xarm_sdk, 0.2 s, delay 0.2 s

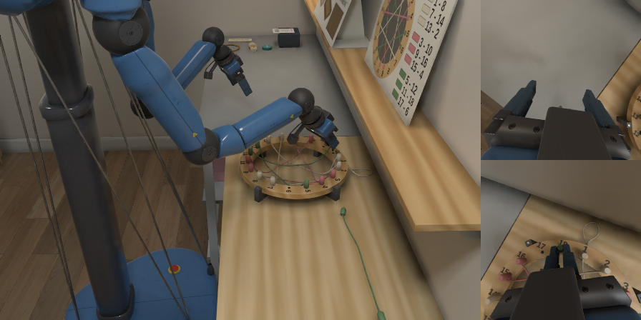R 630 40 850, 54 27 -80, 45 -89 0, 13. L 388 404 903, 42 20 -89, 37 -93 -3, 94. Base. Camera 215 -1175 1578, 9 84 -53, 99 -12 -2
right.set_servo_cartesian([629.6, 40.3, 850.1, 179.9, -37.3, 27.1])
right.set_gripper_position(116)
left.set_servo_cartesian([388.4, 403.7, 903.0, -178.0, -27.6, 20.6])
left.set_gripper_position(850)
base.move(0.0, 0.0, 0.0)

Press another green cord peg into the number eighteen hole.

right.set_servo_cartesian([629.7, 40.4, 846.8, 179.7, -37.0, 27.1])
right.set_gripper_position(0)
left.set_servo_cartesian([387.7, 403.4, 903.5, -178.0, -27.6, 20.6])
base.move(-0.1, 0.0, 0.0)
